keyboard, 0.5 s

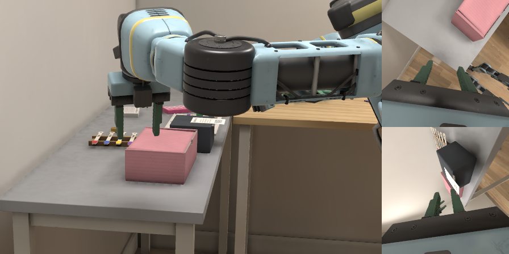R 121 351 1718, -82 25 -52, 32 95 -4, 26. L -96 306 1206, -4 95 31, 96 -5 27, 60. Base. Camera 1250, 1 24 97, 100 -2 0

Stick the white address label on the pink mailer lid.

B -7 33 -0.9
